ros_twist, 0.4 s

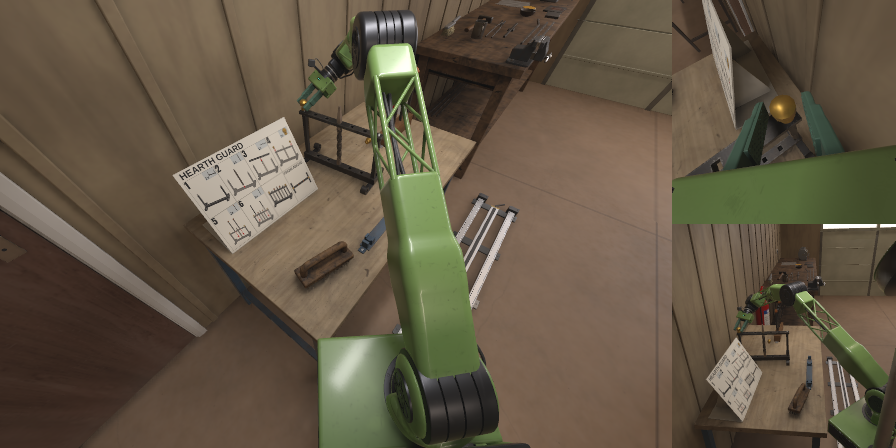R 1007 266 990, -36 74 -57, 88 47 5, 44. Base. Camera 15 190 1488, 62 -4 -78, -6 -100 0

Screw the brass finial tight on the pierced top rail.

twist: {linear: {x: 0.000, y: -0.004, z: -0.014}, angular: {x: -0.85, y: -0.59, z: 0.18}}
gripper: {position: 0.044}
cmd_vel: {linear: {x: 0.000, y: 0.000}, angular: {z: 0.000}}
